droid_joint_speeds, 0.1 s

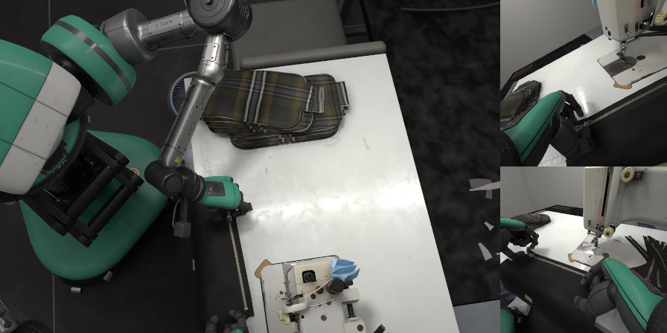R joints 90 22 -49 61 98 -83 -12, 643 -34 31, -47 33 -82, 59 81 -1, 12, tips 15 28 124, 15 66 125, 6 44 74, -10 40 66, -22 39 59. L joints -32 138 58 131 70 -86 139, 517 139 24, 16 -14 -98, -67 -74 0, 11, tips 18 -29 106, 18 -65 108, 6 -43 74, -10 -40 66, -22 -39 60. Torso joints 73. Camera 689 -15 1076, -18 25 -95, 80 60 1

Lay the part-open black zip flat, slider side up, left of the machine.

[-0.07, -0.01, -0.02, -0.04, -0.02, 0.06, -0.08, 0.87, 0.000, 0.000, 0.000, 0.000, 0.000, 0.000, 0.000, 0.000, 0.000, 0.000, 0.000, 0.000, 0.000, 0.000, 0.000, -0.21, 0.00, 0.02, -0.01, -0.18, -0.02, 0.06, 0.88, 0.000, 0.000, 0.000, 0.000, 0.000, 0.000, 0.000, 0.000, 0.000, 0.000, 0.000, 0.000, 0.000, 0.000, 0.000, 0.002]
